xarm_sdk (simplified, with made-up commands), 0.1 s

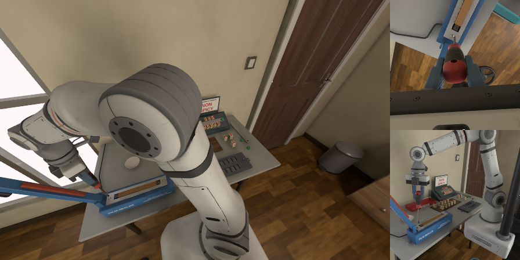R 347 411 280, 0 1 -100, -85 -52 -1, 31. Base. Camera 3 123 724, 70 -24 -67, -33 -94 0
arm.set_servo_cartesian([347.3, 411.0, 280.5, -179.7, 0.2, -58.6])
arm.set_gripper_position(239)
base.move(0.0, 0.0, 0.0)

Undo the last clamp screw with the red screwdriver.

arm.set_servo_cartesian([346.5, 417.7, 263.3, -179.7, 0.2, -67.1])
arm.set_gripper_position(0)
base.move(0.2, 0.0, 0.0)
